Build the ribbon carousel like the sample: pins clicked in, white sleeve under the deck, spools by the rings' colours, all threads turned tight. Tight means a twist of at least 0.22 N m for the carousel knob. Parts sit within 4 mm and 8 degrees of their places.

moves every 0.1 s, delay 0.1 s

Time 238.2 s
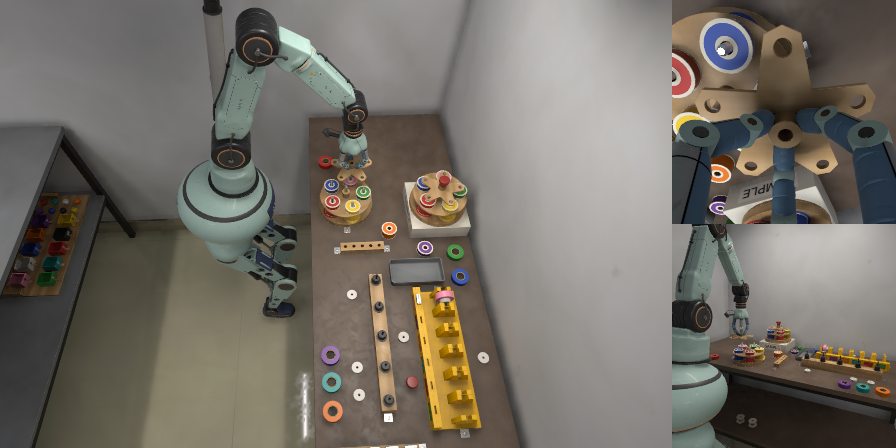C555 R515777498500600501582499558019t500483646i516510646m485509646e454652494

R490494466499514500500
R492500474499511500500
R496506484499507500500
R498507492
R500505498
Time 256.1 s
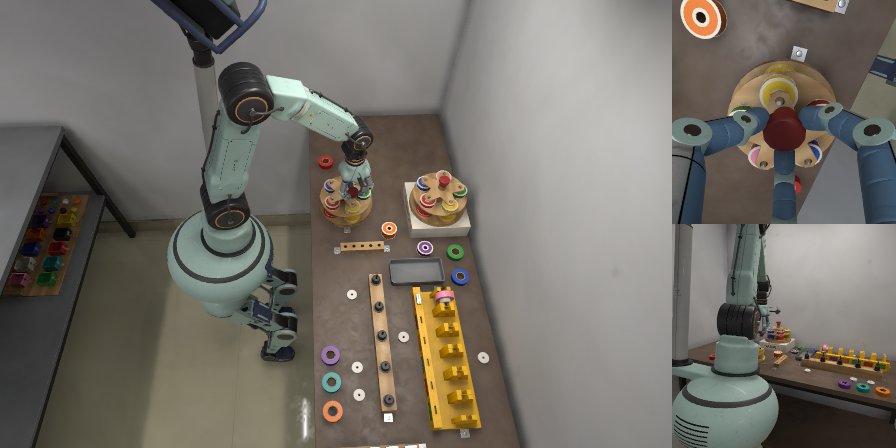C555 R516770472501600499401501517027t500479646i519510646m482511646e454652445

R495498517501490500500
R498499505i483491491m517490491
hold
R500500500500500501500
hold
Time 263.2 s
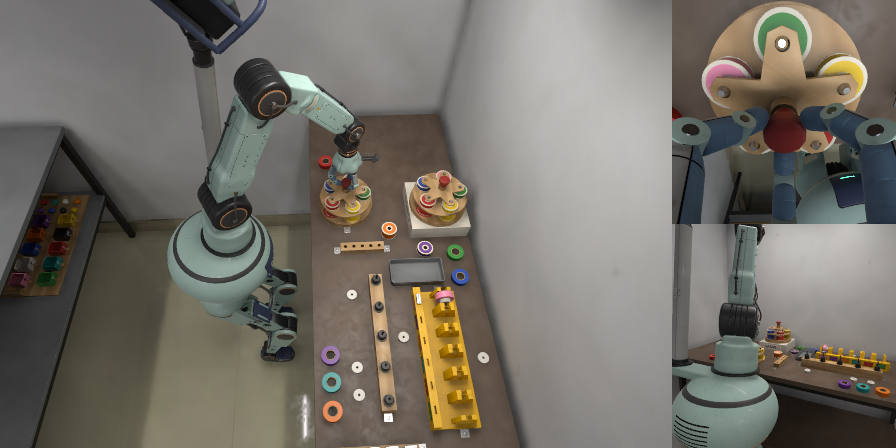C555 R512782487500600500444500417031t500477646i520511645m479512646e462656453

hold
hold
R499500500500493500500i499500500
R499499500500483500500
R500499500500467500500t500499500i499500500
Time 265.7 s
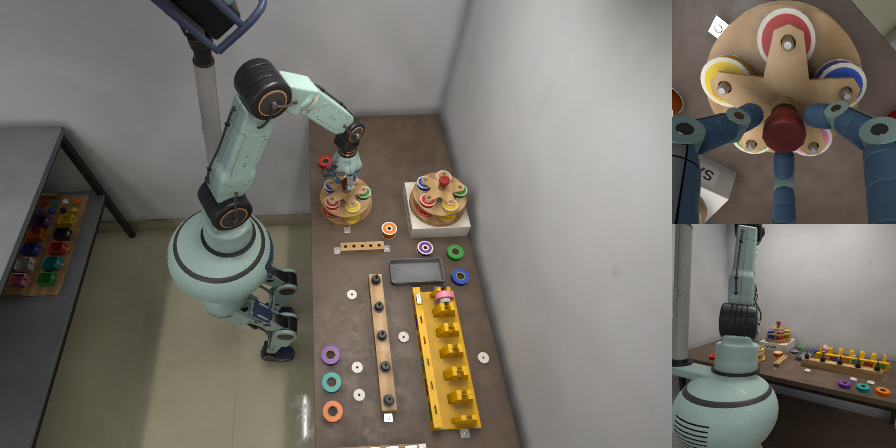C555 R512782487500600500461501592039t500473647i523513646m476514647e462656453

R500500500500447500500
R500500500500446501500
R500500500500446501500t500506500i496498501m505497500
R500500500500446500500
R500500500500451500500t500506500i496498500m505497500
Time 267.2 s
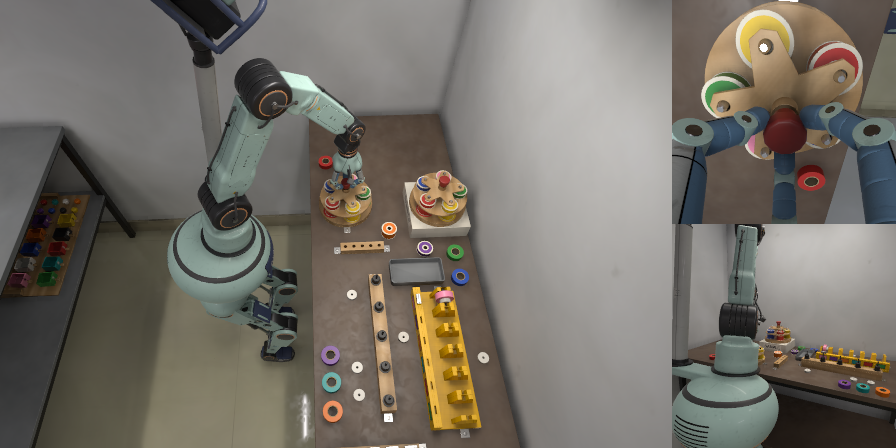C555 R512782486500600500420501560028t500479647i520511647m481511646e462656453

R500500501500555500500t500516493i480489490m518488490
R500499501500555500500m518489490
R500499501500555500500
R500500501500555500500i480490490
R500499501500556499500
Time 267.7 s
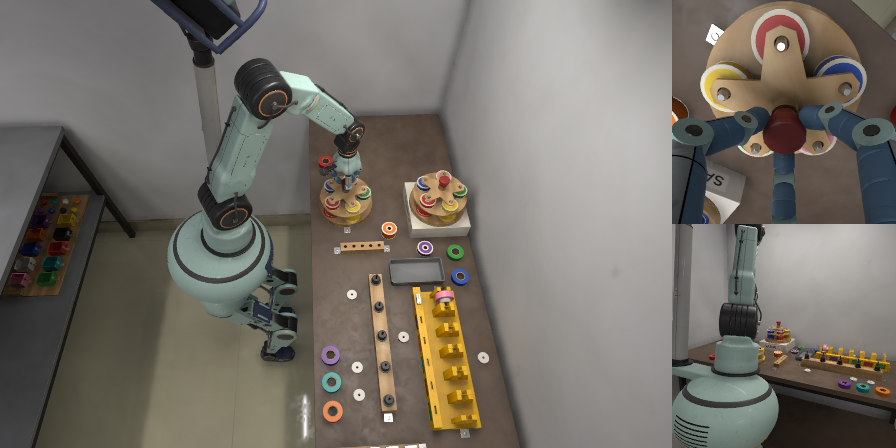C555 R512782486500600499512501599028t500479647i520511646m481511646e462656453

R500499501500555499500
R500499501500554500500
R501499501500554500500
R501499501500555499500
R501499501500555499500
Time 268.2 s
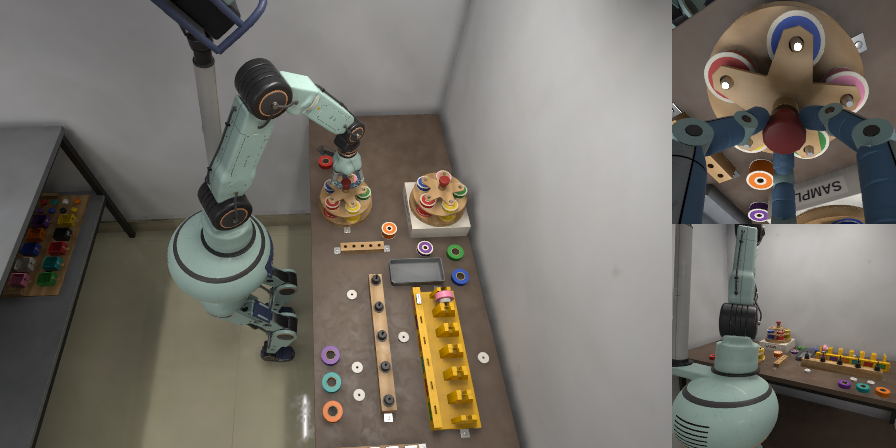C555 R511782487500600499592500540028t500479647i519511646m481511646e462656453

R501499501500555499500
R501499500500555499500
R501499500500555499500
R501499500500555500500
R501499500500556500500
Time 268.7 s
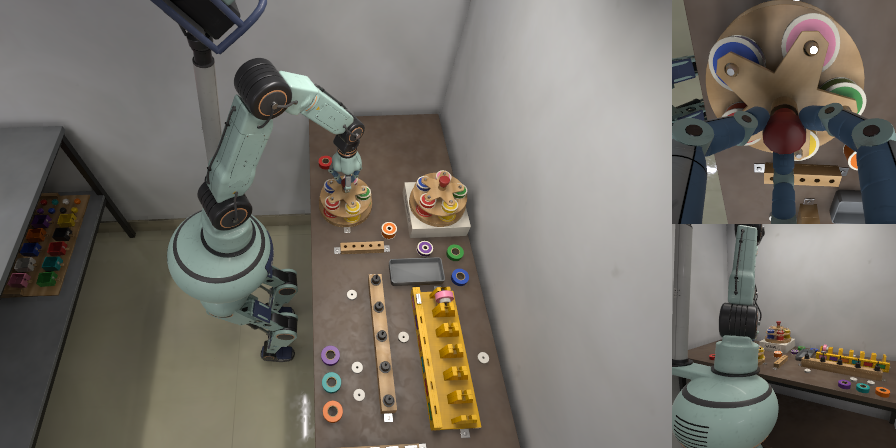C555 R511782487500600500580500440028t500479647i519511646m481511646e462656453

R501499500500555499500
R501499500500555499500
R501499500500556500500
R500499500499555500500t500512495i485493493m514491493
R500499500499555500500t500504498i495497498m505497498
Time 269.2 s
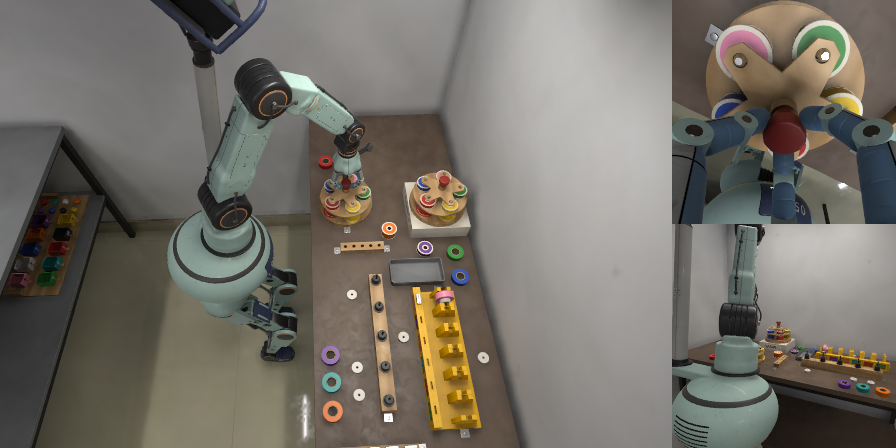C555 R512782487500600500488500401028t500479647i519511647m481511646e462656453

R500499500500551499500t500499500i501500500m499500500
R500499500500531499500t500497500i503501500m497501500
R500499500500512500500t500495500i504502500m496502500
R500500500
Rt500497500m499501500
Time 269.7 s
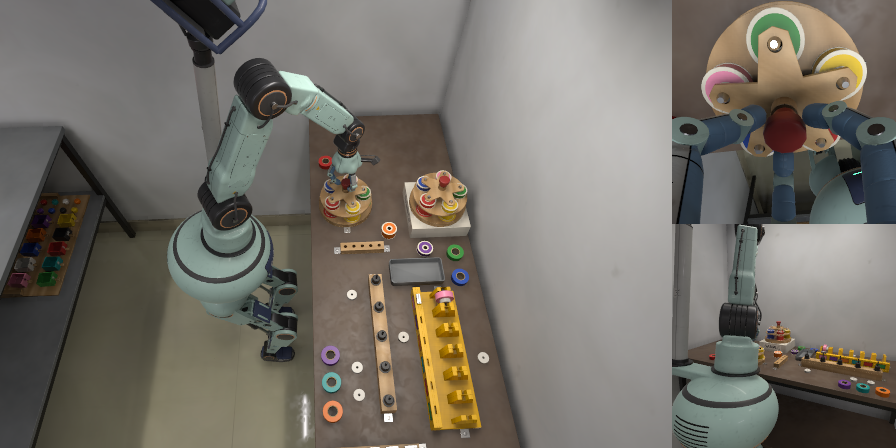C555 R512782487500600500442500418037t500474647i523513647m476513647e462656453

R500500500500498500500
R499500499500492500500
R499501499500483500500
R500501499500467500500
R500500500500453500500
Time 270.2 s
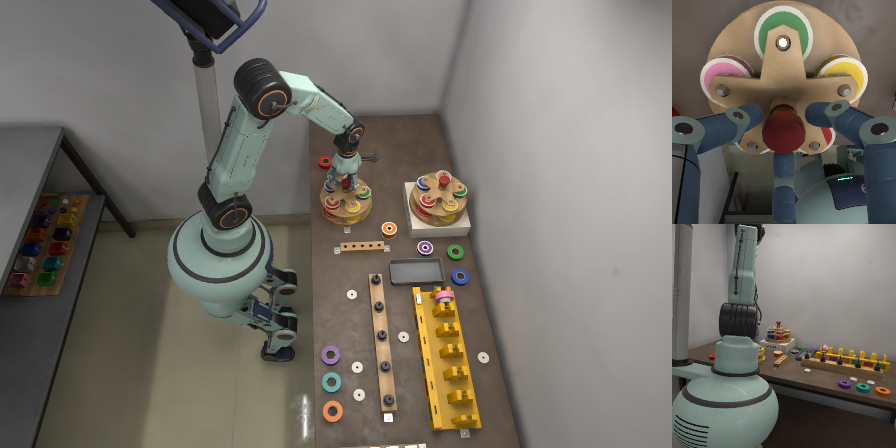C555 R512782486501600500467500405039t500473647i524513647m476513647e462656453

R500500500500447500500
R500500500500447501500
R500500500500447501500
R500500500500446500500
R500500500500447500500
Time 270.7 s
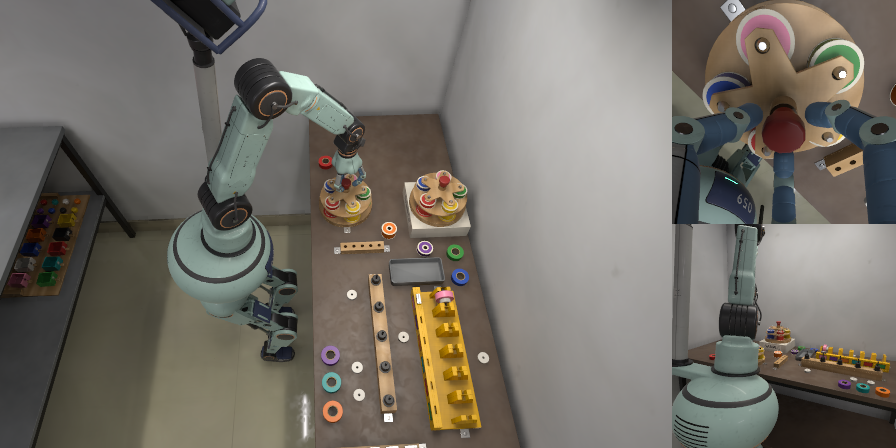C555 R512782486500600500563499422039t500473647i524513647m476514647e462656453

R500500500500446500500
R500500500500447500500
R500500500500446501500
R500500500500447501500
R500500500500446500500
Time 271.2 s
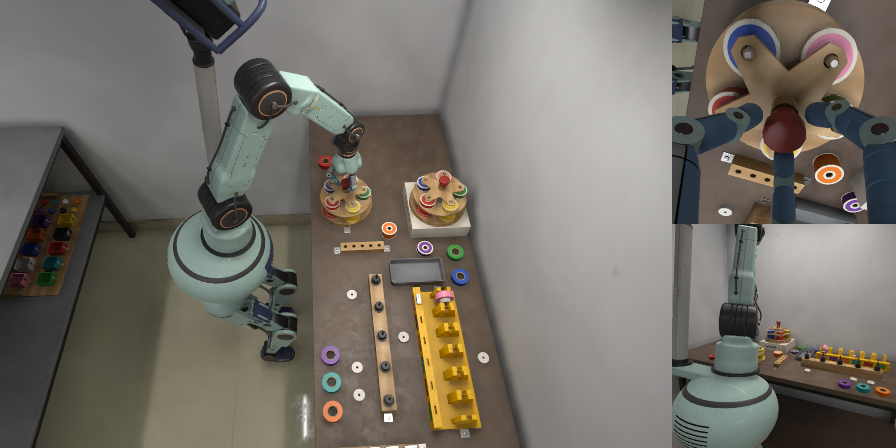C555 R512782486500600500599500513039t500473647i524513647m476514647e462656453

R500500500500447500500
R500500500500447500500
R500500500500446501500
R500500500500447501500
R500500500500447500500
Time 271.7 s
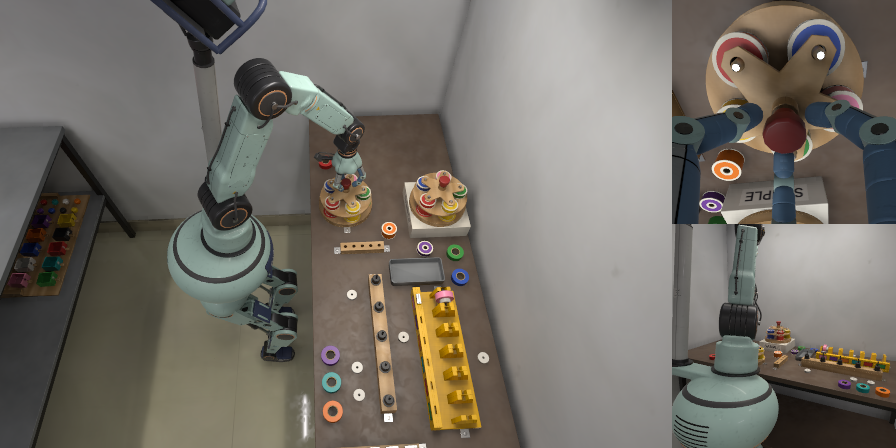C555 R511782486500600500541500591039t500473647i524513647m476514647e462656453

R500500500500447500500
R500500500500446500500
R500500500500446500500
R500500500500446500500
R500500500500446500500
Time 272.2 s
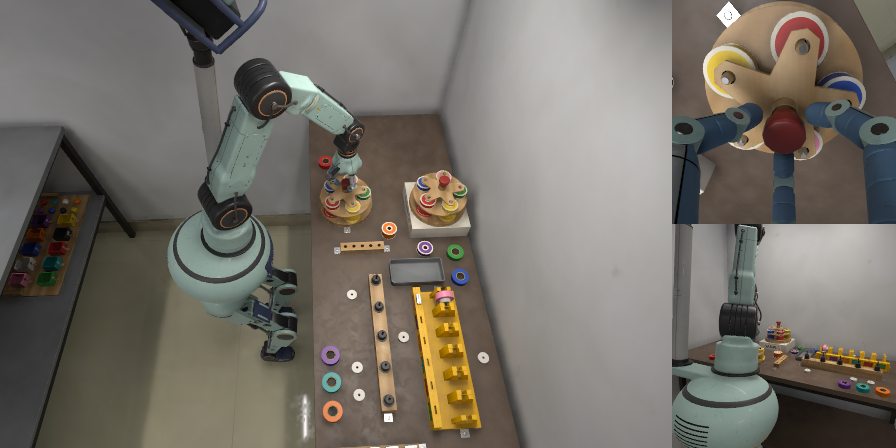C555 R512782486500600500444501583039t500473647i524513647m476514647e462656453

R500500500500446500500
R500500500500446500500t500505500i495498500m505497500
R500500500500446500500
R500500500500450500500t500506500i495497500m505497500
R500500500500469500500t500503500i495497500m501500500
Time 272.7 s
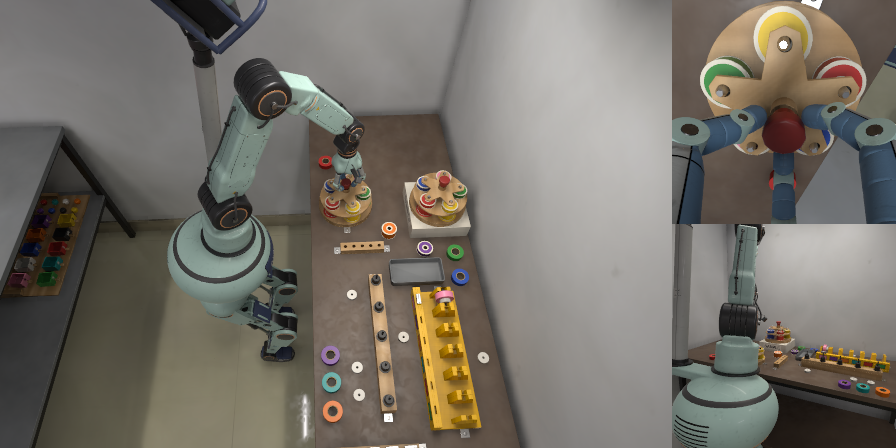C555 R512782487501600500400501498031t500477647i520512647m479511647e462656453

Rt500504499i495497498m506498498
R500500500500498500500t500509496i489493494m513494494
Rt500512495i486491492m517492492
Rt500511495
R500500500500504500500
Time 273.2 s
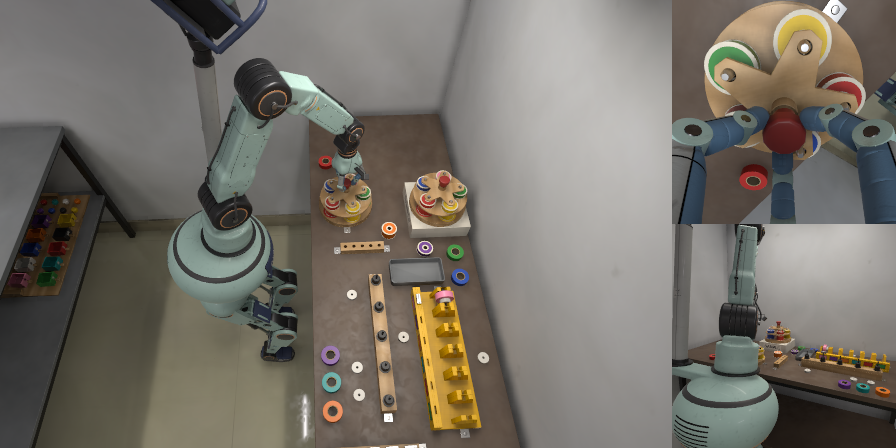C555 R512782487501600500401501488028t500478647i519512647m480510647e462656453

R500500500500523500500m515493493
R500500500500544500500m515493493
R500500499500553500500
R500500499500554500500t500512495i484491492m516491492
R500500500500555500500t500513494i482490491m518490491
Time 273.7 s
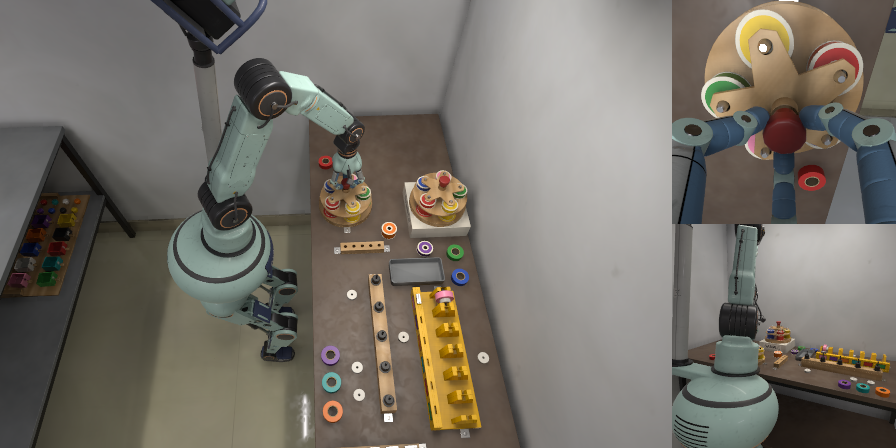C555 R512782487501600500420501560028t500479646i520511647m481511647e462656453

R500500500500555500500t500515493i480489489m520489489
R500500500500554500500
R499500500500555500500
R499499500500555500500i480490489
R500499500500555500500
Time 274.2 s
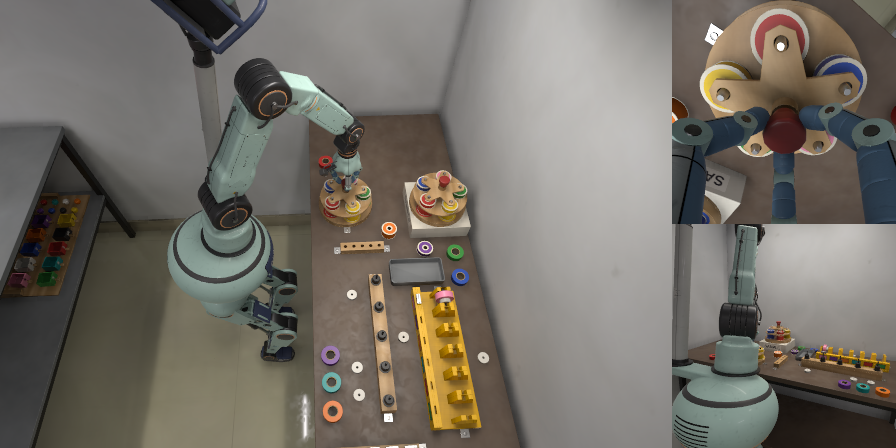C555 R512782486500600500511500599028t500479646i519511647m481511646e462656453

R500500500500556500500
R500499500500555500500
R500499500500555500500
R500499500500555500500
R500499500500555500500
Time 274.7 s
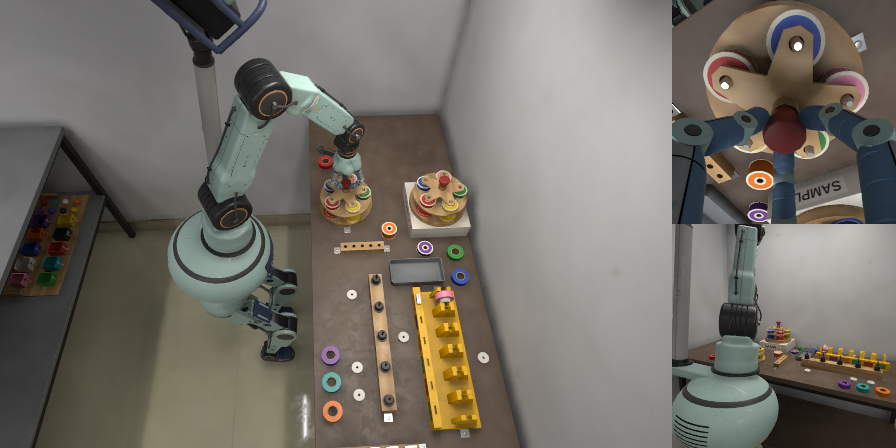C555 R511782486500600500592500540028t500479646i519511647m481511646e462656453

R500499500500555499500
R500499500499555499500
R500499500500555500500
R501499500500555500500
R501499500500556500500
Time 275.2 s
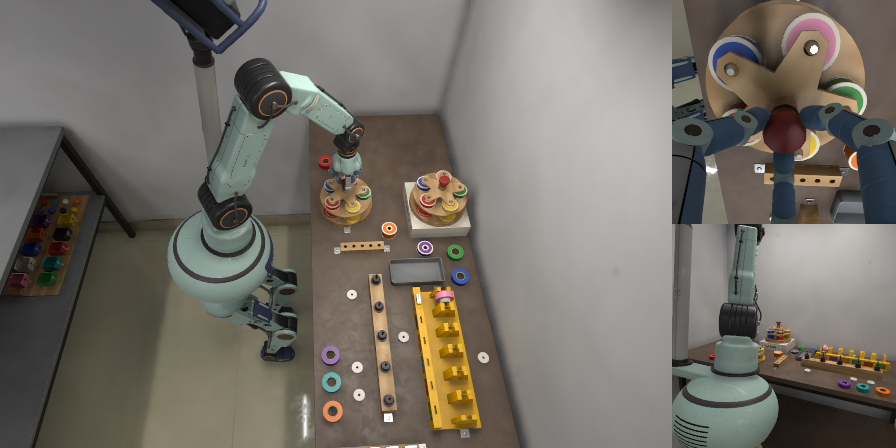C555 R511782486500600500581500441028t500479646i519511646m481511646e462656453

R500499500500556499500
R500499500500555499500
R500499500500554500500
R501499499500555500500t500511496i484493493m514491493
R500499499500555500500t500504499i494498498m505497498
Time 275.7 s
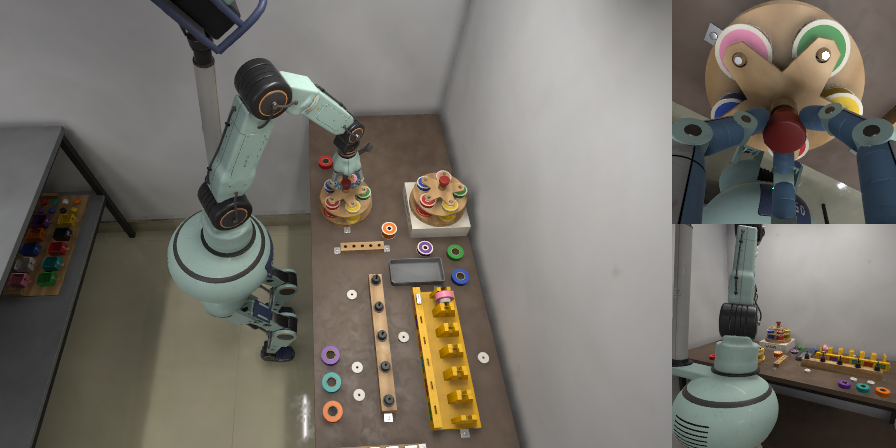C555 R512782487500600500488500401028t500478646i519511646m481510647e462656453

R500499499500551500500t500499500i501500500m499501500
R500499500499532500500t500497500i503501500m498502500
R500499500499512500500t500496500i504502500m497502500
R500500500
Rm498501500
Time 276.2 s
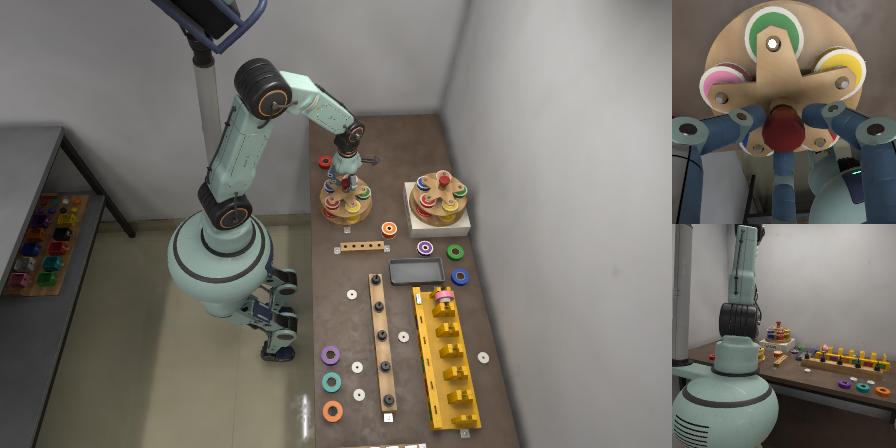C555 R512782486500600499442500418036t500474647i523513647m478513647e462656453

R500500500500496500500i501501500
R500500500500477500500m499501500
R500500500500457500500
R500500500500450500500
R500500500500448500500t500499500
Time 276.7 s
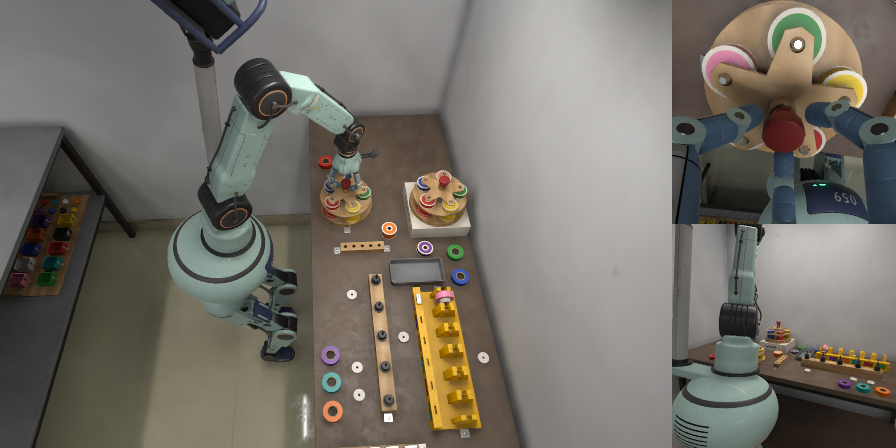C555 R512782486501600499492499400039t500473647i524513647m476514647e462656453

R500500500500448501500
R500500500500447501500
R500500500501448500500
R500500500501447500500
R500500500500447500500
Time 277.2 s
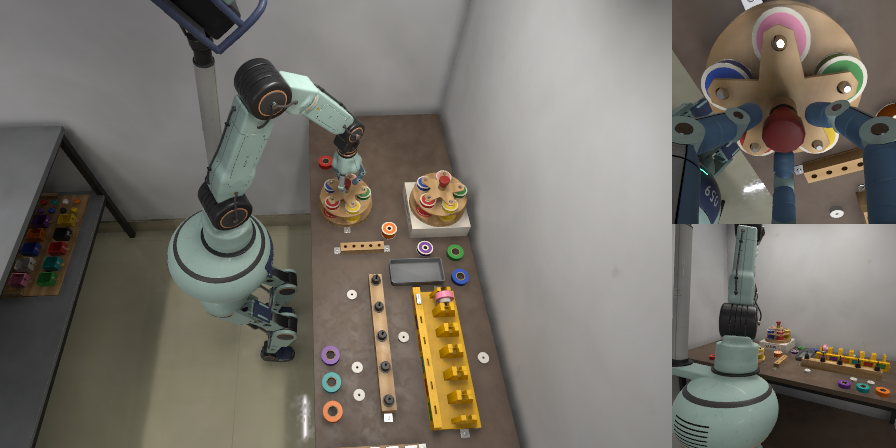C555 R512782487501600500579500439039t500472647i524513647m476514647e462655453

R500500500499447500500
R500500500500448501500
R500500500500447501500
R500500500500447500500
R500500500500448500500
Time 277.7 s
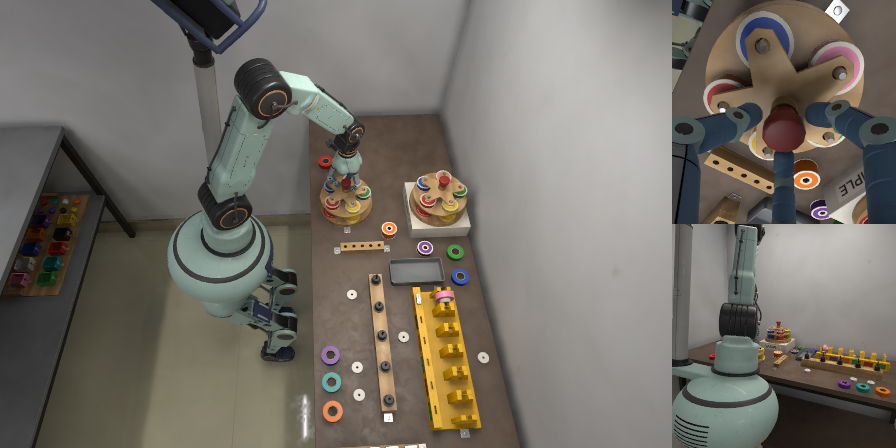C555 R512782487501600500594500535039t500472647i524513647m476514647e462656453

R500500500500448500500
R500500500500447501500
R500500500500447501500
R500500500500447500500
R500500500500447500500
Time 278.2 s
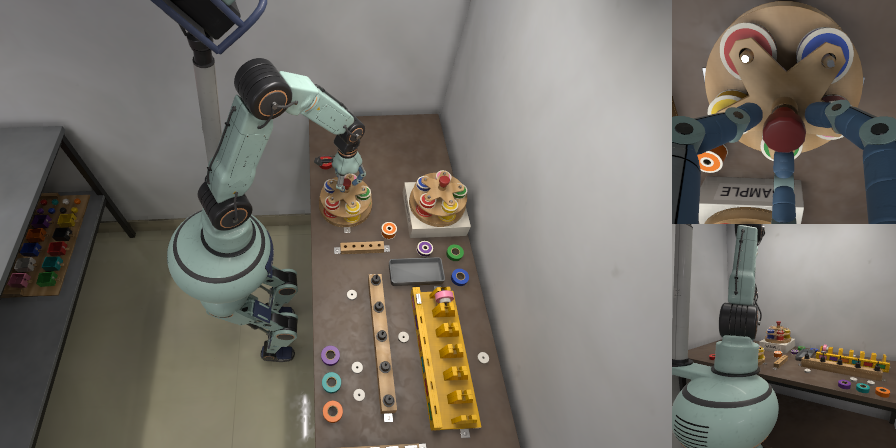C555 R512782487500600500522500598039t500472647i524513647m476514647e462656453

R500500500500447500500
R500500500500447500500
R500500500500448500500
R500500500500447500500
R500500500500447500500
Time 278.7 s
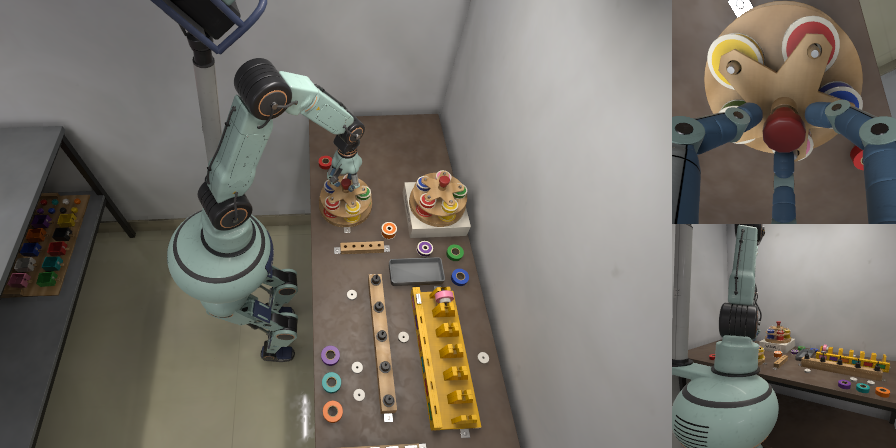C555 R512782487500600500429500570039t500472647i524513647m476514647e462656453

R500500500500448500500
R500500500500448500500t500506500i495498500m505497500
R500500500500448500500
R500500500500452500500t500506500i495497500m505497500
R500500500500470500500t500501499i495497499
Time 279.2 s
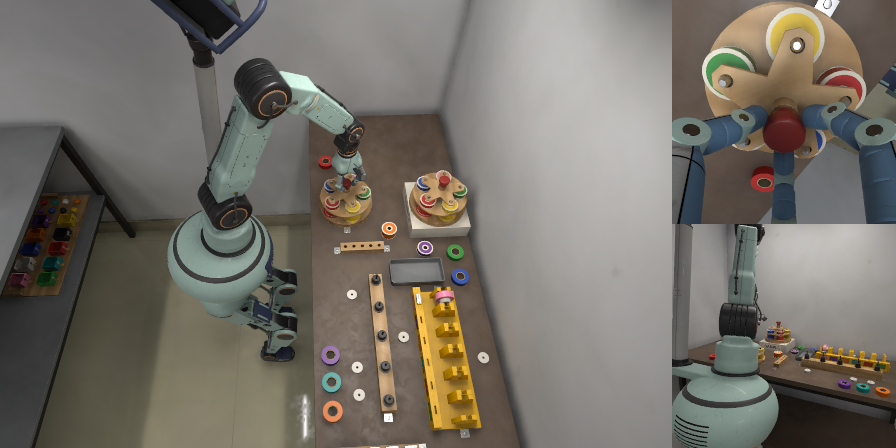C555 R512782487501600500402500481031t500477647i520512647m479511647e462656453

R500500500500490500500t500505498i495496498m506498497
Rt500510496i489493495m513494494
R500500500500500500500t500513495i486491493m516492492
R500500500500504500500
R500500500500522500500t500511495
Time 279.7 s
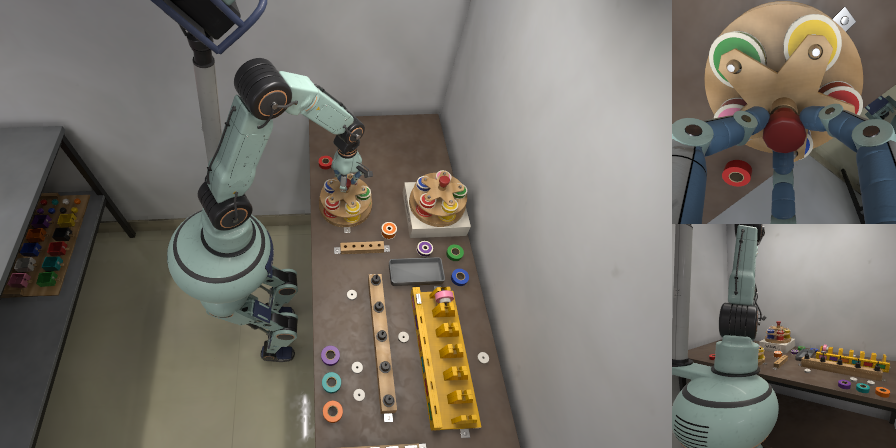C555 R512782487501600500403500474028t500479647i519511647m480511647e462656453

R500500500500542500500
R500500499500552500500i486492493
R500500499500553500500t500512495i484491492m516491492
R499500500500554500500t500514494i482490490m518489491
R499500500500554500500t500515493i481489489m520488489
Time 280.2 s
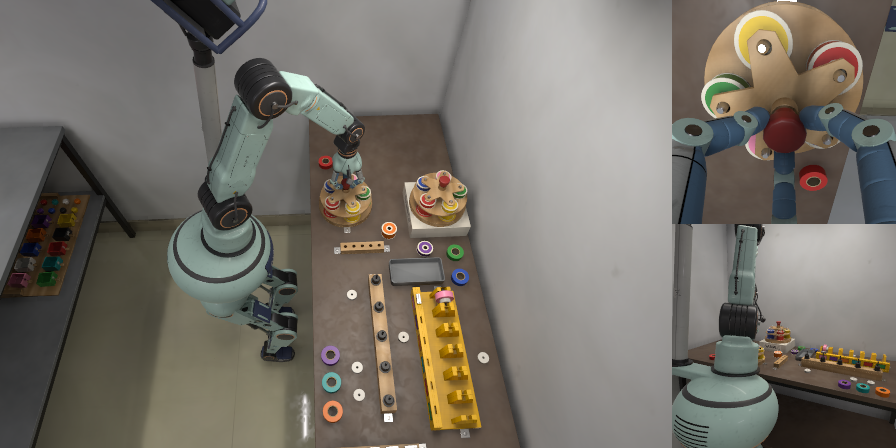C555 R512782487500600500421500561028t500479646i519511647m481511647e462656453

R500500500500554500500
R500499500500553500500
R500499500500554500500
R500500500500553500500
R500499500500554500500
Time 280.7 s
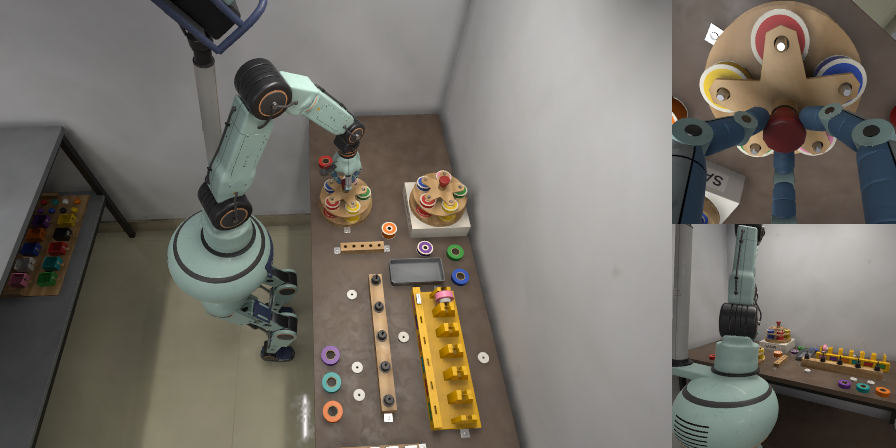C555 R512782486500600500510500599028t500479646i519511646m481511646e462656453

R500499500500554500500
R500499500500553500500
R500499500499553500500
R500499500499553499500
R500499500500553499500
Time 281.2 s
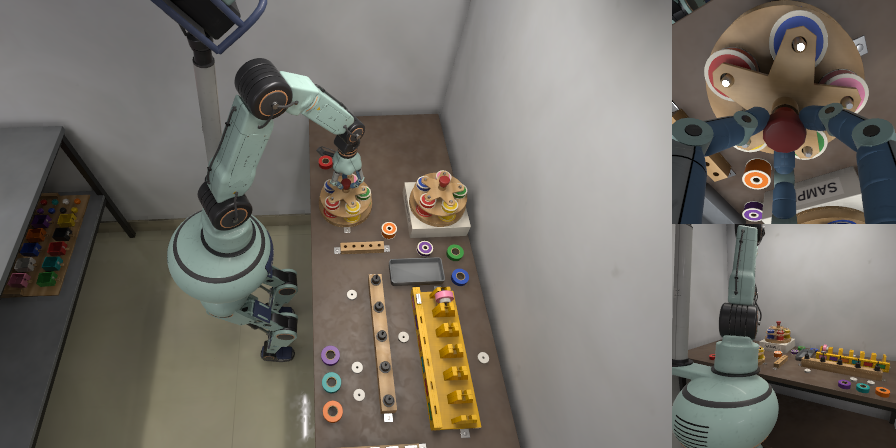C555 R512782486500600499590500544028t500479646i519511646m481511646e462656453

R500499500501554499500
R500499500500554500500
R500499500500554500500i480490489m518488490
R500499500500553500500
R500499500500554499500
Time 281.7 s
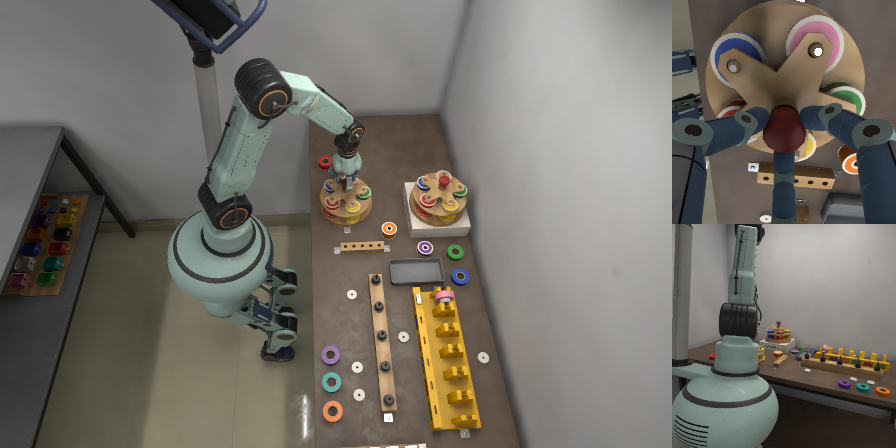C555 R511782487500600500585500447028t500479646i519511646m481511647e462656453

R500499500500554499500
R500499500500553500500
R500499499500553500500
R500499499500554500500
R500499500500553500500t500512495i485492493m514491493
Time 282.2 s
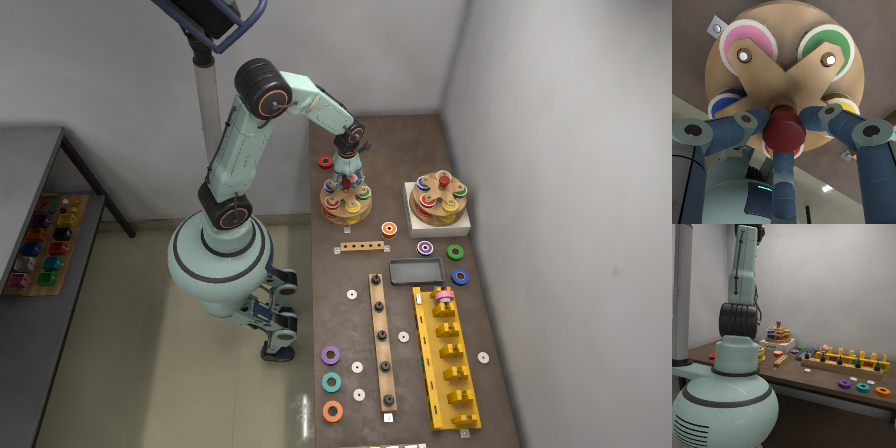C555 R512782487500600500500500400028t500479646i519511646m481511647e462656453

R500499500499554500500t500504499i495497498m505497498
R500499500499550500500t500499500i501501500m499501500
R500499499500531499500t500497500i503502500m497502500
Rt500496500i504502500m496502500
R500500500500502500500i503502500
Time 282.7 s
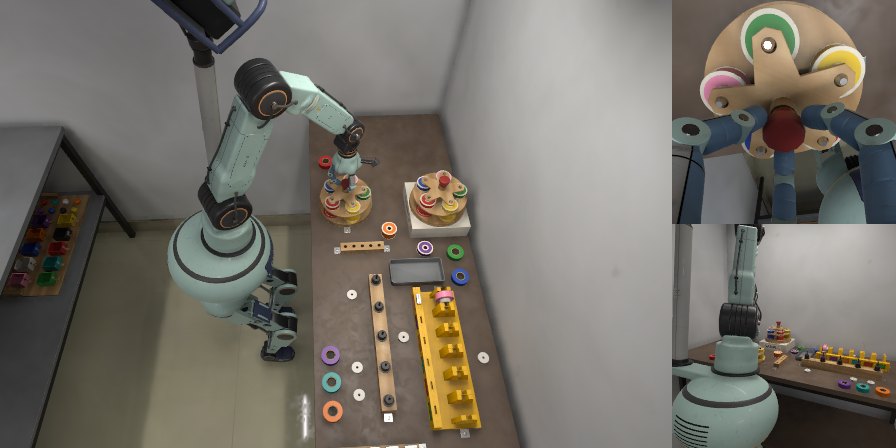C555 R512782486501600500436500423034t500475647i522513647m478513647e462655453

hold
Rt500499500
R500500500500498500500
R500501500500492500500
R500502501500483500500
